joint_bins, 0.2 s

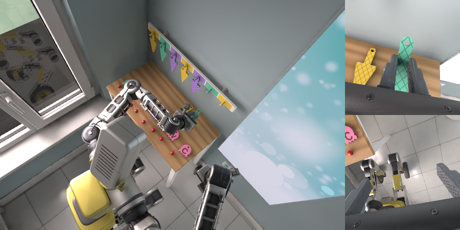R joints -11 141 46 94 145 -105 39, 330 -233 286, 0 0 -100, 0 -100 0, 110. L joints 96 26 -79 111 45 -99 85, 532 80 136, 80 11 -59, 16 -99 2, 18. Torso joints 158. Base. Camera 98 -226 1178, 29 32 -90, 84 -54 8

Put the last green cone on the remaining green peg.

128 128 128 128 128 128 128 255 138 131 115 148 90 125 139 0 128 128 128 128
